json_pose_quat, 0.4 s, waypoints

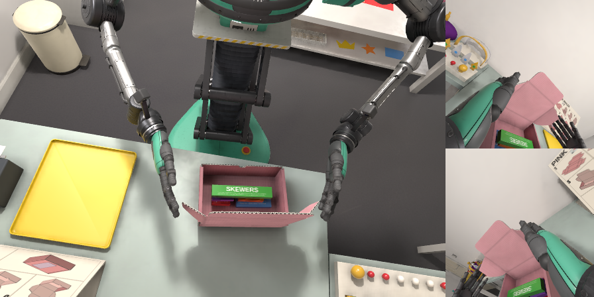R 465 -80 937, 22 97 -8, 97 -22 0, 30, tips 55 104 74, 27 143 97, 5 153 102, -18 144 98, -40 124 84. L 450 163 938, 31 -95 -8, -95 -31 0, 27, tips 55 -104 75, 26 -139 102, 5 -153 102, -18 -145 97, -40 -123 85. Base. Camera 680 -75 1524, -43 7 -90, -6 99 10
{"right": {"position": [0.465, -0.080, 0.937], "rotation": [0.422, -0.573, -0.458, -0.532], "gripper": 0.030, "thumb": [0.055, 0.104, 0.074], "index": [0.027, 0.143, 0.097], "middle": [0.005, 0.153, 0.102], "ring": [-0.018, 0.144, 0.098], "little": [-0.040, 0.124, 0.084]}, "left": {"position": [0.450, 0.163, 0.938], "rotation": [0.397, 0.594, -0.431, 0.551], "gripper": 0.027, "thumb": [0.055, -0.104, 0.075], "index": [0.026, -0.139, 0.102], "middle": [0.005, -0.153, 0.102], "ring": [-0.018, -0.145, 0.097], "little": [-0.040, -0.123, 0.085]}, "base": [0.000, 0.000, 0.000]}

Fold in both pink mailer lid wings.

{"right": {"position": [0.447, -0.062, 0.935], "rotation": [0.434, -0.564, -0.471, -0.520], "thumb": [0.055, 0.104, 0.075]}, "left": {"position": [0.433, 0.128, 0.937], "rotation": [0.401, 0.588, -0.437, 0.550], "gripper": 0.028, "index": [0.026, -0.143, 0.097], "middle": [0.005, -0.153, 0.101]}}
